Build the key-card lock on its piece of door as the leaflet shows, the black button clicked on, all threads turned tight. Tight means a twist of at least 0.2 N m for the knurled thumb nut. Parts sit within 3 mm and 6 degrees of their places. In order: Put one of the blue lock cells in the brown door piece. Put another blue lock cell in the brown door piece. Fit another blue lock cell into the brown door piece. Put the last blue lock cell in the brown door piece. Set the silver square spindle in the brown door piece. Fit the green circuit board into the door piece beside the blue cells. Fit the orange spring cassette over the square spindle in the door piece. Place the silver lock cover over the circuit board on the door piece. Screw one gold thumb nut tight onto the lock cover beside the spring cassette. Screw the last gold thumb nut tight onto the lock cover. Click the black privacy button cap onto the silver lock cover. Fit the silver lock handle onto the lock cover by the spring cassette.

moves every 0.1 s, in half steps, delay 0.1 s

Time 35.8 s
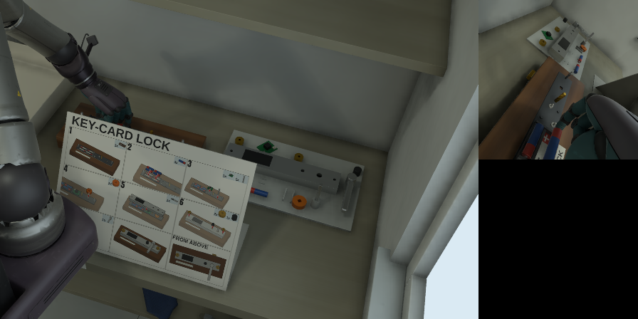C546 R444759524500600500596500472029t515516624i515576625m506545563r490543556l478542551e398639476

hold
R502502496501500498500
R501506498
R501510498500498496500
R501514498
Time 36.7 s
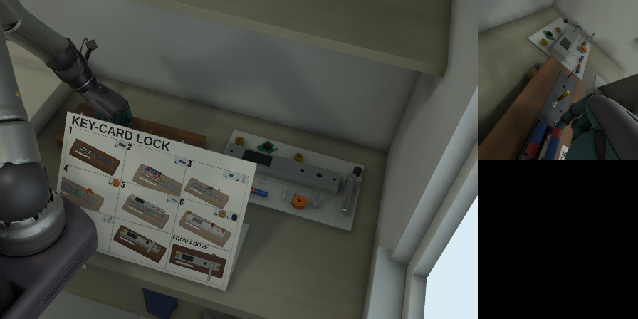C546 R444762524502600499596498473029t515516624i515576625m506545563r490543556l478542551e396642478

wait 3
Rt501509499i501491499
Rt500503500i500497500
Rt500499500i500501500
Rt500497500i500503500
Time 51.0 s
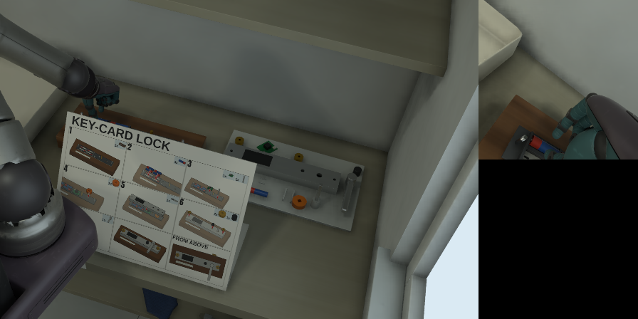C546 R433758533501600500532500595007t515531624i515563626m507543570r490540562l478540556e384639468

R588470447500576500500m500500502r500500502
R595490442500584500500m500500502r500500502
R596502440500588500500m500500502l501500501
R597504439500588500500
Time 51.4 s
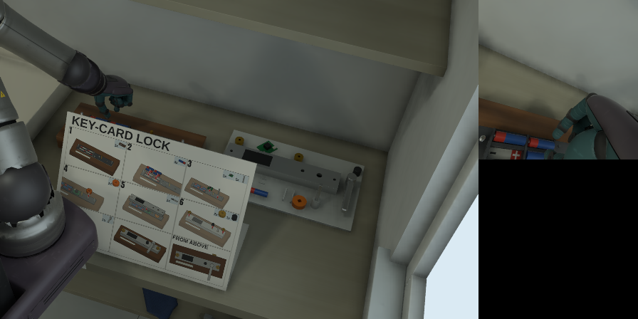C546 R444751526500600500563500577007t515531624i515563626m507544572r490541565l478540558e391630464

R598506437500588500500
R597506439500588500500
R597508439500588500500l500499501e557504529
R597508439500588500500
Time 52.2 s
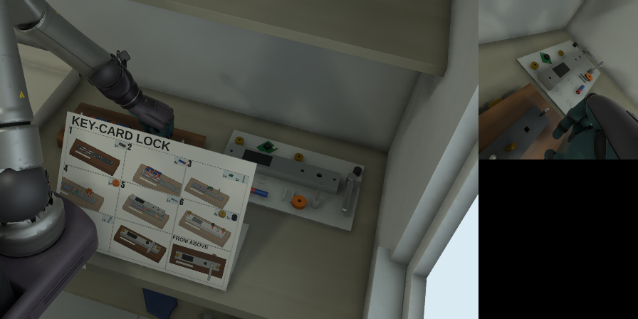C546 R475753508500600501600500493007t515531624i515563626m507544574r490541566l479539560e407631472

R602508458499588502500
R604506463499588502500
R605506466499586502500
R606506468500586500500
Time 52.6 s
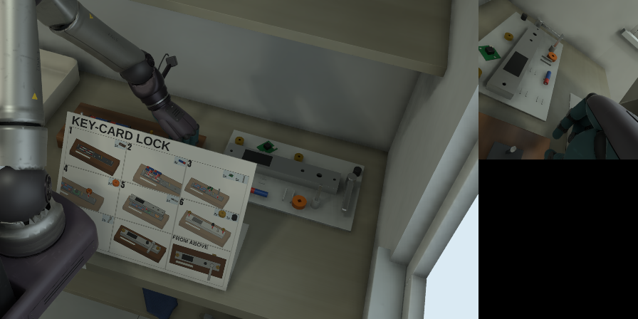C546 R490755502500600500585500448007t515531624i515563626m507544574r490541566l479539560e419636478

R607508471500586500500e606558535
R607508471500588500500
R607508471500588500500
R607508471500588500500
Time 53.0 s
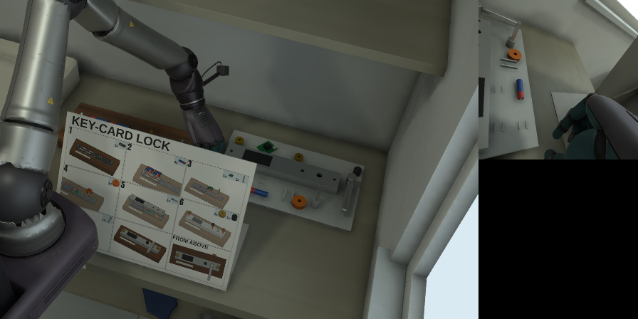C546 R507756497500600500553500415007t515531624i515563626m507544574r490541566l479539560e435645484

R607508471500588500500
R607510471500586500500
R604516472500584500500
R591530474500574500500
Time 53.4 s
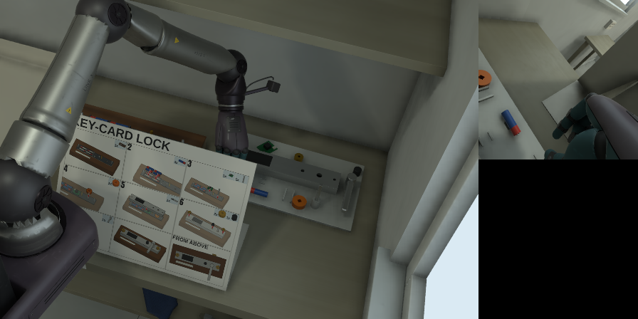C546 R523757493500600500508500400007t515531624i515563626m507544574r490541566l479539560e453657486

R575546479502560501500
R547554484502540501500
R525552491
R507536495
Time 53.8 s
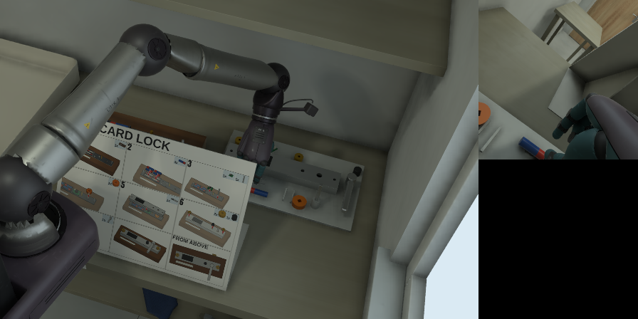C546 R536763490500600500473500404007t515531624i515563626m507544574r490541566l479539560e471671482

R501520498
hold
R498502499
hold
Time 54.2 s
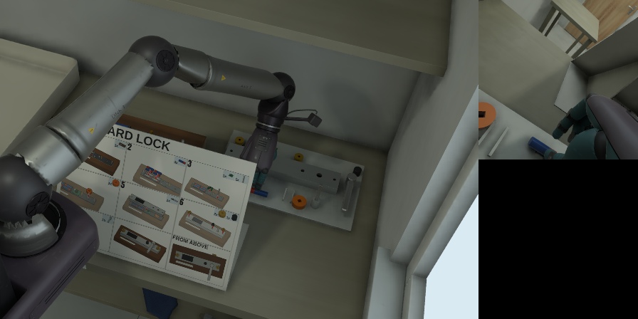C546 R537768490500600500469500405007t515531624i515563626m507544574r490541566l479539560e473676482

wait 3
R498498499
hold
hold
R496506498t500497500i500503500
R496512498
R496522498
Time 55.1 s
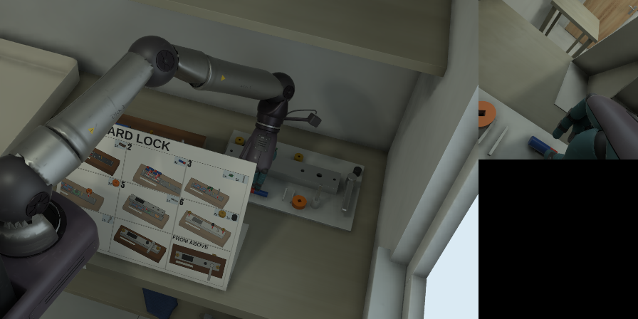C546 R537768490500600500469500405009t515530624i515564626m507544574r490541566l479539560e473676482

R498528499
R500530500
R501528498
R499524497
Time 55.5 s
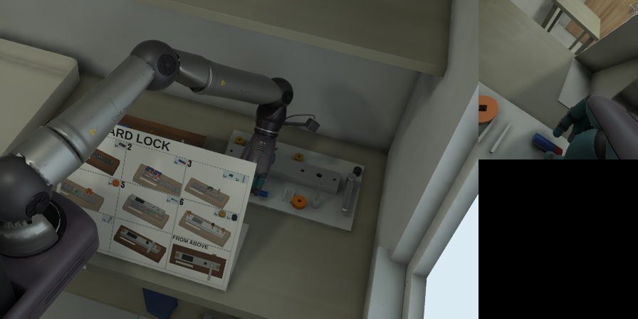C546 R537773490500600500469500405011t515528624i515565626m507544574r490541566l479539560e474678482

R499516497
R498510499500498500500
hold
hold
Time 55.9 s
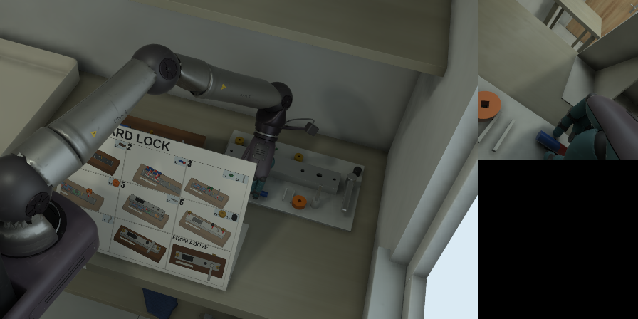C546 R537775490500600500469500405011t515528624i515565626m507544574r490541566l479539560e474680482

hold
Rt500505500i501494500
hold
Rt500505500i501493500
Rt499504500i500493500
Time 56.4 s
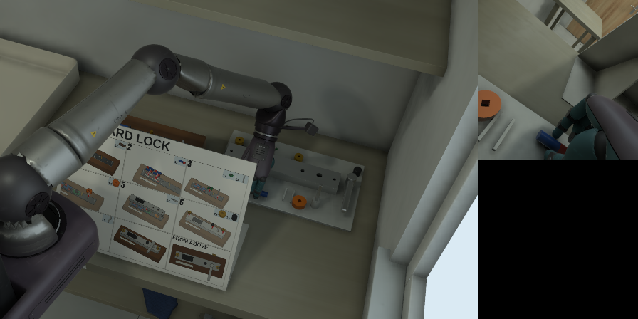C546 R537775490500600500470500405006t515532624i516562626m507544574r490541566l479539560e474681482

Rt500504500i500498499
Rt500501499i500495498
Rt501505498i501491497m500500499r500500499l500501499
Rt501509497i502487496m500500497r500500497l501500497
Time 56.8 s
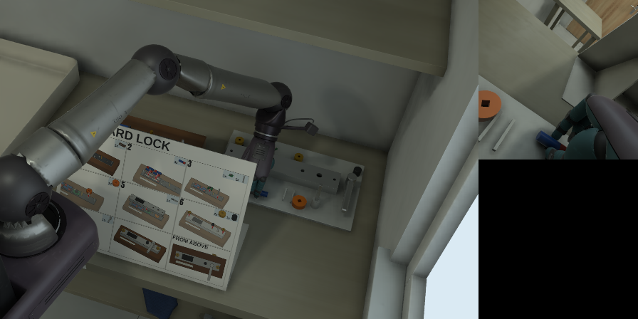C546 R537775490500600500470500405003t515534625i516560626m507544574r490541566l479539560e474681482

Rt501511497i502486496l501500497
Rm500500497r500500497l501501497
Rm500500497r500500497l501500497
Rm500500497l500500498
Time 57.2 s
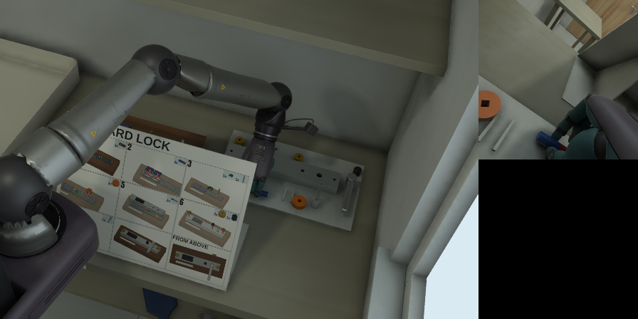C546 R537775490500600500470500405001t515535624i516558626m507544571r490541563l479539557e474681482

R498496499m500500497r500500497l500500498
R498474499
R497448501501498498500m500500497r500501497l500501498
R487418502501484498500
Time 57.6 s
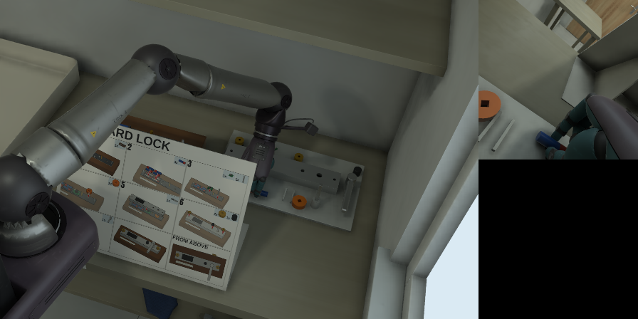C546 R537775490500600500470500405001t515534624i516558626m507544567r490540560l479540554e474680482

R471404507500466500500t501512496m500500497r500501498l500501498
R451416515500444500500
R437438520500428500500i502489496m500501498r499501498l500501499
R429462523498418499500
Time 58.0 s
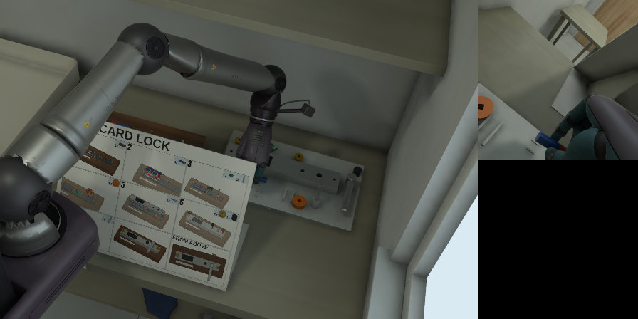C546 R534762491500600501483501401002t515534624i516557626m507544564r490541557l478541552e466668484

R426476524498414499500
R426484524498414499500
R426488524500412500500
R426490524500412500500e410434486
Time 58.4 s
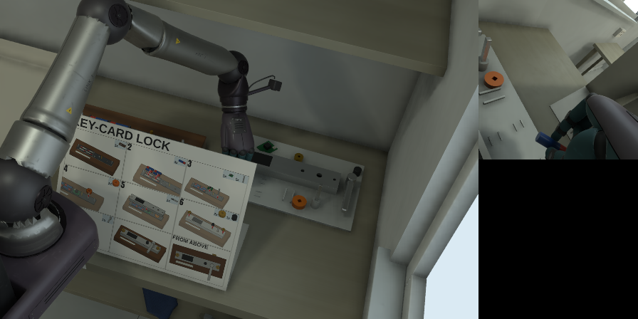C546 R523758495500600500527500404002t515534624i516558626m507545563r490542556l478541551e449655486

R426492524500412500500
R426492524500412500500
R426492524500412500500
R426492524500412500500
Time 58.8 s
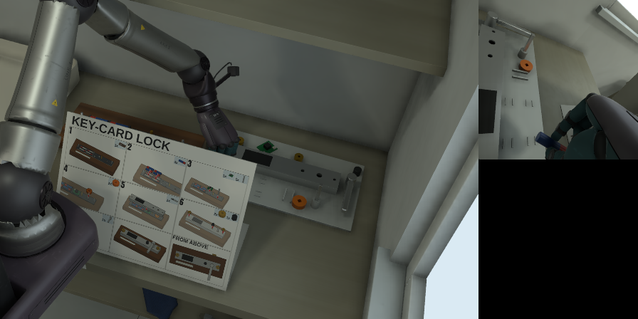C546 R512756499500600500568500427002t515534624i516558626m507545563r490542556l478541551e435644484

R426492524500414500500
R426490524500414500500
R425490525500414500500
R422490526500412500500
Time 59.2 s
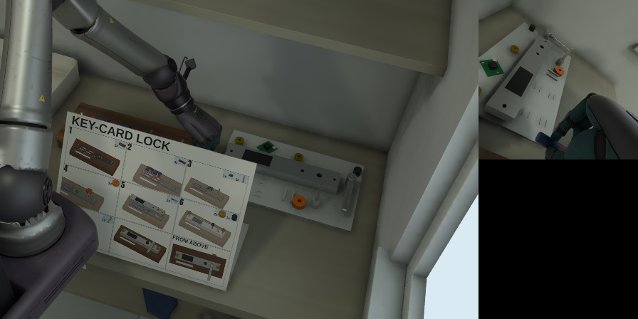C546 R500755503500600500594500466002t515534624i516558626m507545563r490542556l478541551e424637479

R417490528500412500500
R410490528500412500500
R401488533500412500500
R387488537500414500500
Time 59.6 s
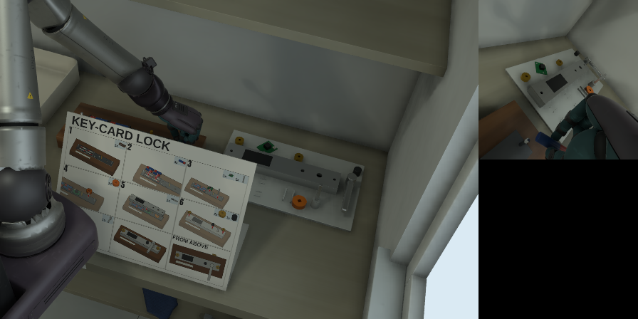C546 R488754508500600500599500512002t515534624i516558626m507545563r490542556l478541551e414632474

R375486542500416500500
R364484545502418501500
R359484547502420501500e432488458
R355484549501422503500e441486457
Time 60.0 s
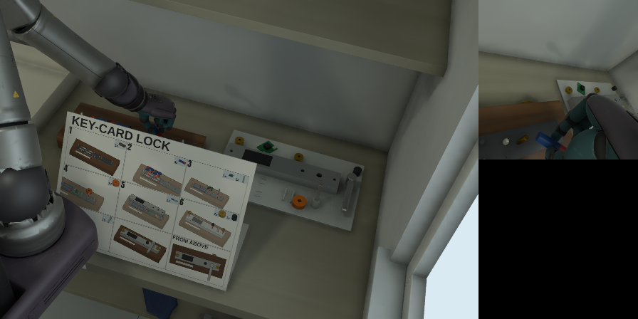C546 R469752514501600500583500555002t515534624i516558626m507545563r490542556l478541551e401630469

R354484548499424502500e454486459
R353488550499426502500e462490466
R358498548500428500500e465498477
R386522538500440500500e455526503
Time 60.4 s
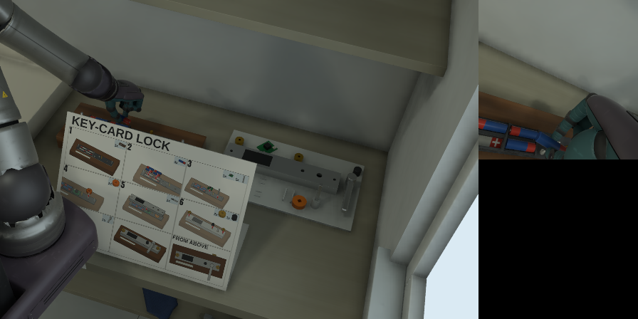C546 R447749522500600500554500584002t515534624i516558626m507545563r490542556l478541551e393628463

R418546526502456501500e447552526
R454558514e448564538
R479552505e459560534
R493534501e473542524
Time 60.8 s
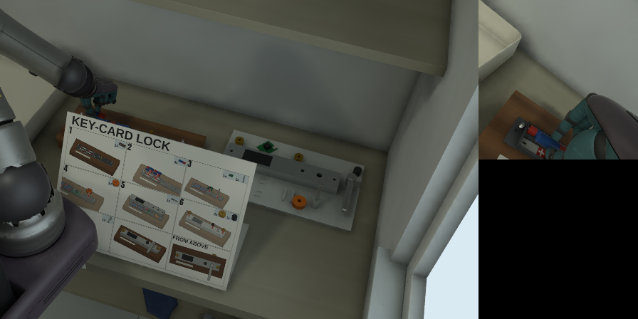C546 R431755528501600500529500596002t515534624i516558626m507545563r490542556l478541551e386634464

Re489522512
hold
hold
hold
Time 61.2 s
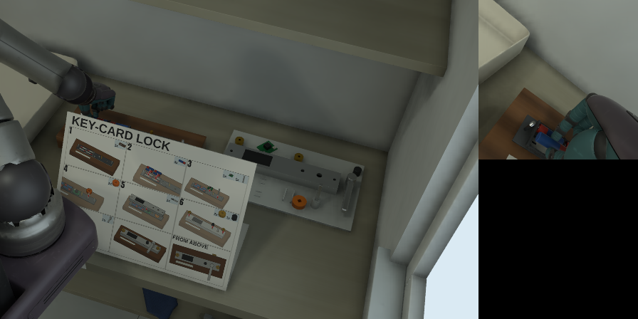C546 R430759528500600500528500596002t515534624i516558626m507545563r490542556l478541551e383639467

hold
hold
hold
R504498497
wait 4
R502504496499502497500
R501508498498506495500
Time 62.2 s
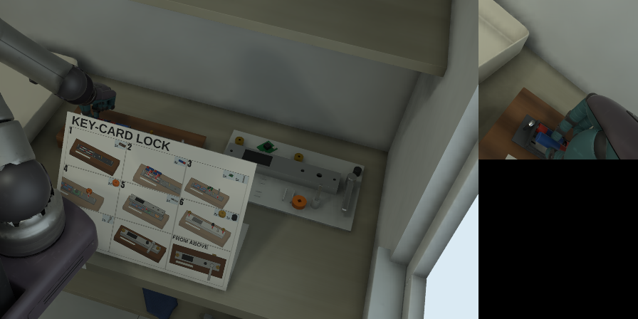C546 R431759528500600500528500596002t515534624i516558626m507545563r490542556l478541551e383639467

R501514498498508492500
R498516499499510493500
R499514497
R501512498499504497500
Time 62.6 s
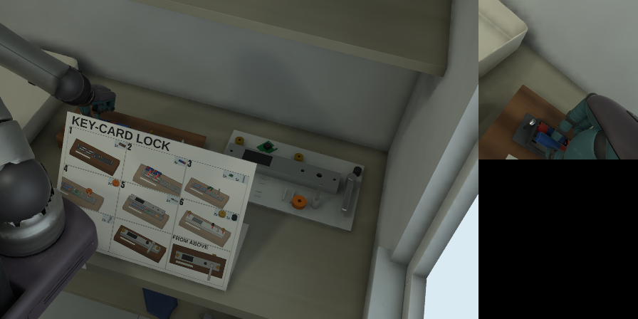C546 R431761528503600499531500595002t515534624i516558626m507545563r490542556l478541551e380641468

hold
hold
hold
hold
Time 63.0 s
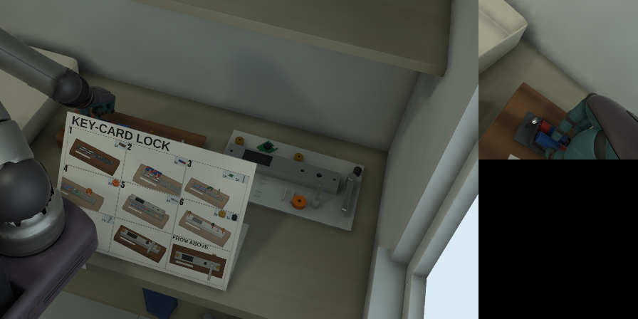C546 R431763528504600499533500594002t515534624i516558626m507545563r490542556l478541551e379643468

Rt501509497i501492497r500501500
Rt500503499i500497499
Rt500499500i500501500r500499500
Rt500497500i500503500r500499500
Rt500497500i500504500
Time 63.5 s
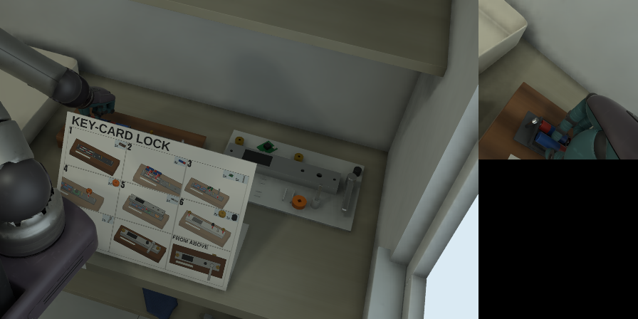C546 R431763528504600499533500595004t515533624i516558626m507545563r490542556l478541551e379643468

hold
R501494498t500501500
R501474498t500501500
R506448497500504500500i499503501
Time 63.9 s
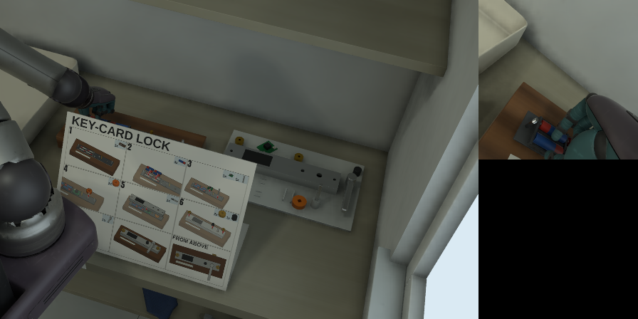C546 R431763528504600499533500595007t515531624i516560625m507545563r490542556l478541551e379643468

R534430487502520501500i499503500m500500502r500500501l500499501
R569426474502540501500i499501500m500501504r500498503l500499504
R604444463504558502500m500499506r500499506l500499503
R628464456504572502500i500499500m500497506r500499504l501499506
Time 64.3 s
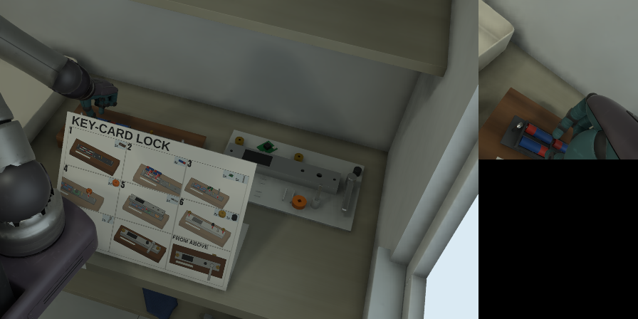C546 R435754527504600499540499592008t515531624i515563626m507545565r490541558l478541553e386633463

R642480452504580502500m499499506r500500503
R647488450502584501500m499500505r500500502l501499504
R648492448502584501500m500500502r500500502
R648492448502584501500m500500502r500500502e576500532
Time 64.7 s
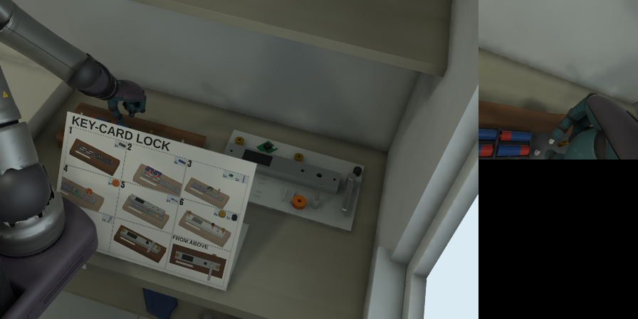C546 R455750521502600499573499569007t515531624i515563626m506543572r490540563l479539558e395629464

R648494448502584501500r500500502e584502534
R648494448502584501500r500500502e591504533
R650492449502582501500e594508533
R650492449502576501500e597514530
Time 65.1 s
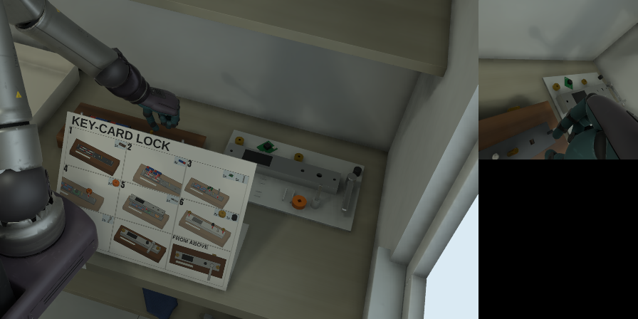C546 R478749513501600499595499530007t515531624i515563626m506543574r490540565l479539559e408628469

R650492449502566501500e599516526
R648492448502556501500
R648494448500540500500
R648494448500528500500
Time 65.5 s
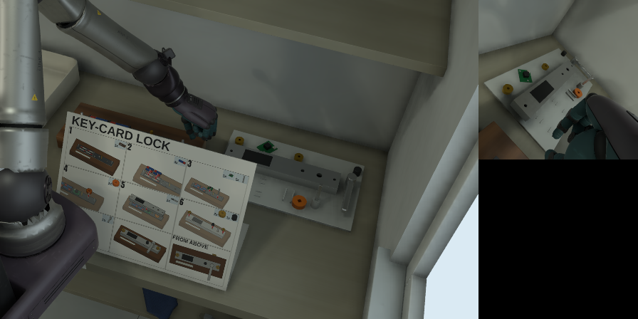C546 R501748506500600500600500492007t515531624i515563626m506543574r490540566l479539559e423630473

R650492449500518500500
R648492448500514500500
R648492448500512500500
R648492448500510500500
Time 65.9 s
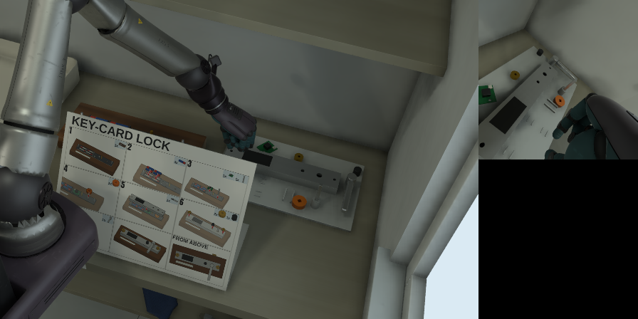C546 R524747498500600500598500479007t515531624i515563626m506543574r490540566l479539559e439633474

R650494449501510498500
R650494449501508498500e615530469
R648494448501508498500e612536465
R645496451501508498500
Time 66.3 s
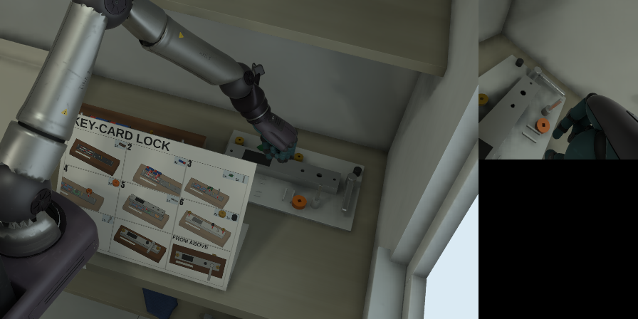C546 R547746491500600500596500474007t515531624i515563626m506543574r490540566l479539559e456637471

R629508454500508500500
R607522462500508500500
R569536474
R534542487
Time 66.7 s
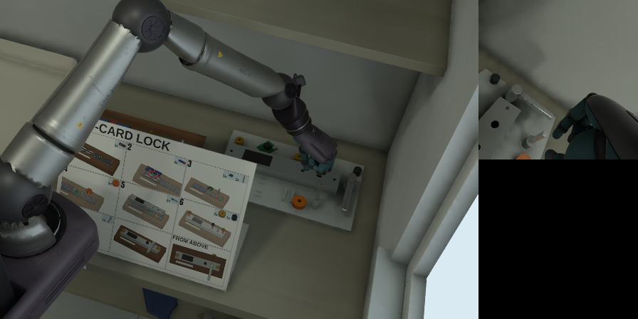C546 R568747484499600499595500469007t515531624i515563626m506543574r490540566l479539559e472644466

R512532495
R501518498501500498500
hold
hold
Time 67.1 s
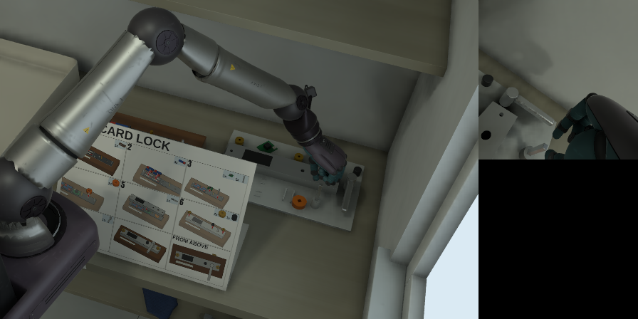C546 R573752482499600500595500468007t515531624i515563626m506543574r490540566l479539559e477650466

hold
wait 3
R496498500
hold
hold
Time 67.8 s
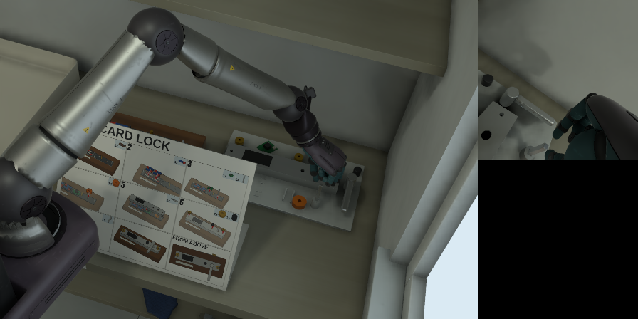C546 R573753482500600500595500468007t515531624i515563626m506543574r490540566l479539559e477650466

R498498499
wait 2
R498508499500496500500t500498500i500501499
R500516500500492500500
R499530497500492500500t500499500i500501500
R501538498
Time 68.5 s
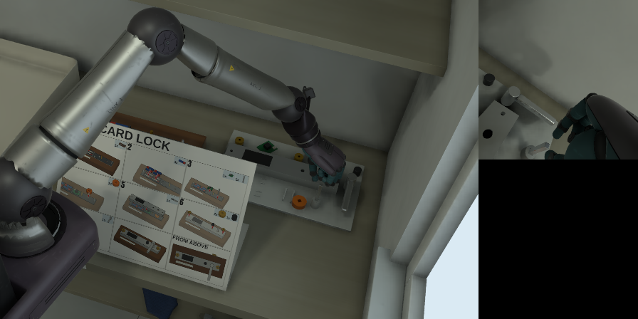C546 R573754483500600500595500470008t515530624i515563625m506544574r490540566l479539559e477650467

R499540497500496500500
R498536499
R498530499
R498520499
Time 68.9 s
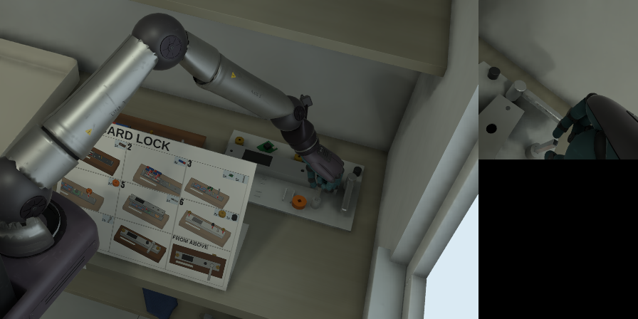C546 R573760483500600500596500473009t515530624i515564626m506544574r490540566l479539559e478653467

R498512499
hold
hold
hold
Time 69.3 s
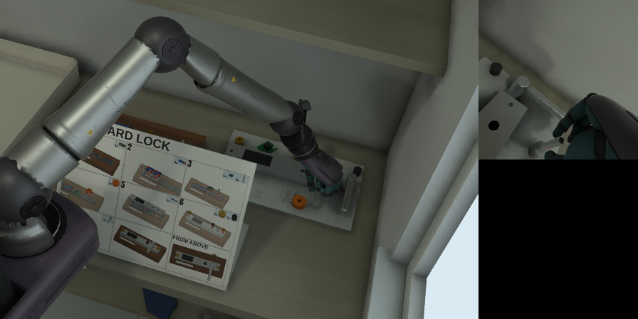C546 R573763483500600500596500473009t515530624i515564626m506544574r490540566l479539559e479655468

hold
Rt500505500i500495500
hold
Rt500505500i500494500
Rt500504500i501494500
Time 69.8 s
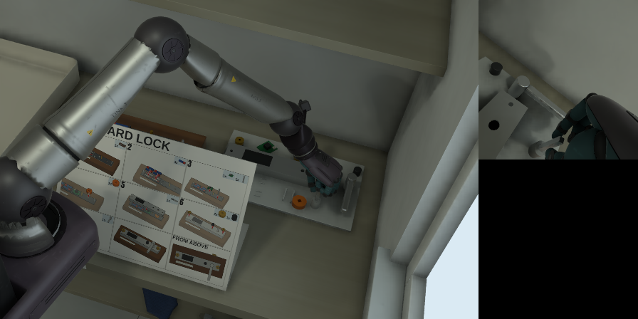C546 R573763483500600500596500473002t515534624i516559626m506544574r490540566l479539559e479655468

Rt500504500i501494500
Rt500504500i501494500
Rt501503499i501495498
Rt501508497i501491496m500500497r500501498l500501498
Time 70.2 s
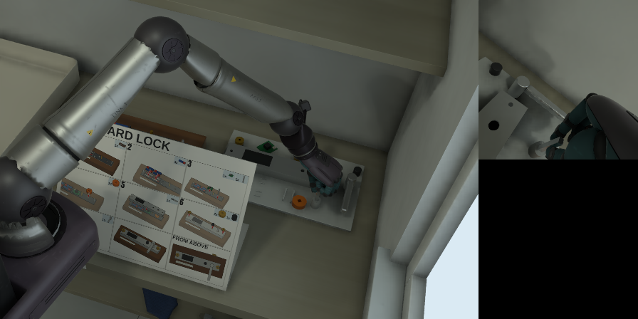C546 R573762483500600500596500473000t515536625i516556627m506544574r490540566l479539559e479655468

Rt501511496i502489495r500500497l501500497
Ri502490496m500500497r500500497l501500497
Rt501512496i502489496m500500497r500500497l501500497
Rm500500497r500500497
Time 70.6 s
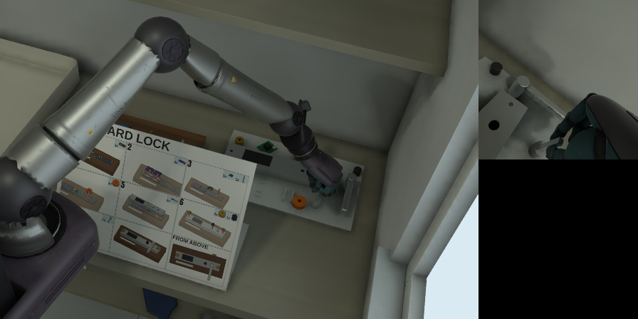C546 R573763483500600500596500473000t515537624i517555625m506544571r490540563l479539557e479655468

Rm500500497r500500497l500500498
Rm500500497r500500497l500500498
hold
Rm500500497r500501498l500501498
hold
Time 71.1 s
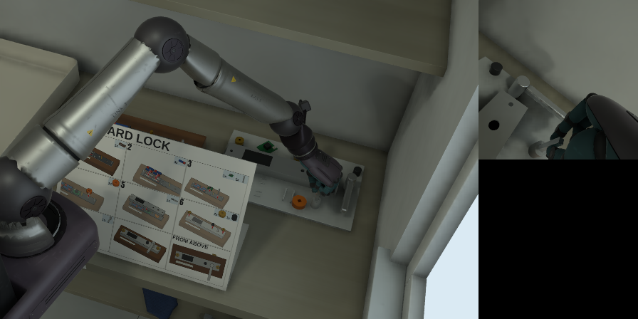C546 R573763483500600500596500473000t515537624i516555625m506544567r490540559l479540553e479655468

R499486497m500500497r500501498l500501498
R499462497
R493432501501496498500
R484402505501490498500m500501499r499501499l500501499
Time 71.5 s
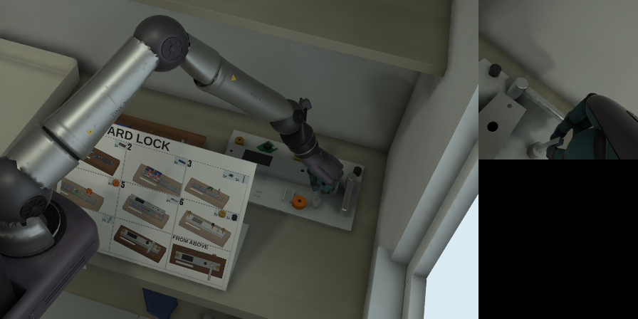C546 R573760483500600500596500473000t515537624i516555625m506544564r490541557l478541551e479654468

R458398514500474500500
R428416525500454500500
R400444534499434502500t502511497r500502500
R385466540500424500500
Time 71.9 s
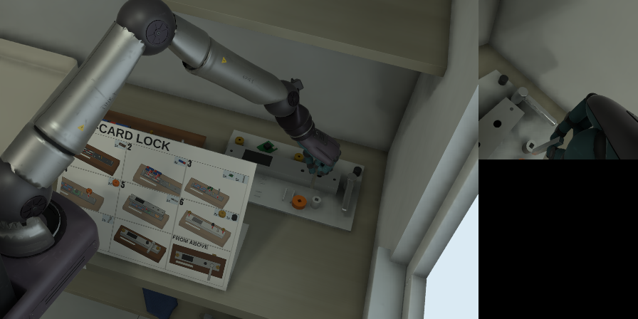C546 R566746485500600500599500487000t515537624i516555626m506545563r490542556l478542551e473642463

R379478544500418500500
R377484543502418501500
R376484544502418501500
R373484545502418501500
